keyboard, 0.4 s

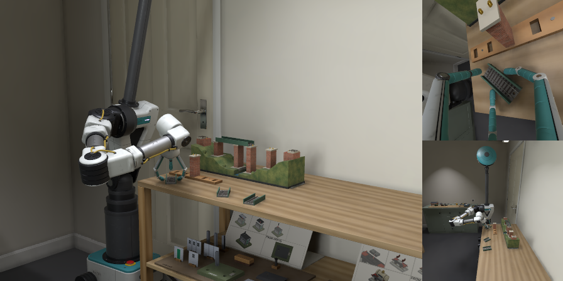R -170 566 2252, -4 80 60, 4 60 -80, 61, tips 0 -37 199, 32 19 199, -32 19 199. Camera 1390, 0 18 98, 100 0 0

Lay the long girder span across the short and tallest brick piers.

> x29 thumb 0 8 -1 index -10 -5 -2 middle 10 -5 -2
